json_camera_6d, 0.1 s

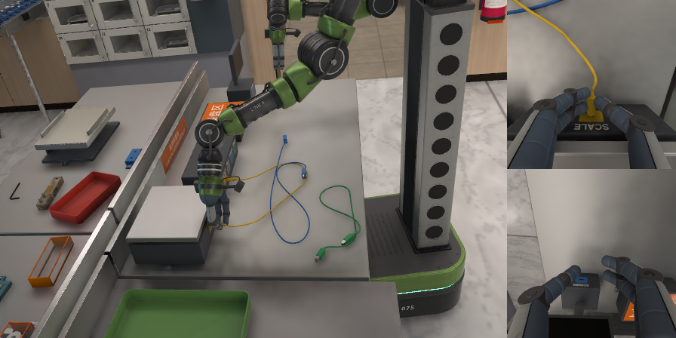R 93 -397 1830, 6 83 56, 2 56 -83, 29, tips 0 -24 145, 12 23 146, -12 23 146. L -88 140 1282, 16 82 55, -22 57 -79, 5, tips 0 11 144, 12 -10 146, -12 -11 146. Base. Camera 866, -14 -82 -56
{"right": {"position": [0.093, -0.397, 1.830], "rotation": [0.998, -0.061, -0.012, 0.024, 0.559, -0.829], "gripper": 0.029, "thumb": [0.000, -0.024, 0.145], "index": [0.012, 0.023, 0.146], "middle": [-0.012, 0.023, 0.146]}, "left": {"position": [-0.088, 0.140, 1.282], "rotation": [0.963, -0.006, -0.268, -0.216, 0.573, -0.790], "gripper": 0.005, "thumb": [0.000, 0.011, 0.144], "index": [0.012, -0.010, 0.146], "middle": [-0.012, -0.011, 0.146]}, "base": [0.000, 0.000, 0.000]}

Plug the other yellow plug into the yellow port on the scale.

{"right": {"position": [0.093, -0.397, 1.830], "rotation": [0.998, -0.062, -0.012, 0.024, 0.558, -0.830], "gripper": 0.030, "thumb": [0.000, -0.024, 0.145], "index": [0.012, 0.023, 0.147], "middle": [-0.012, 0.023, 0.147]}, "left": {"position": [-0.097, 0.140, 1.283], "rotation": [0.969, 0.027, -0.246, -0.216, 0.575, -0.789], "gripper": 0.000, "thumb": [0.000, -0.001, 0.139], "index": [0.012, 0.001, 0.142], "middle": [-0.012, -0.001, 0.142]}, "base": [0.000, 0.000, 0.000]}
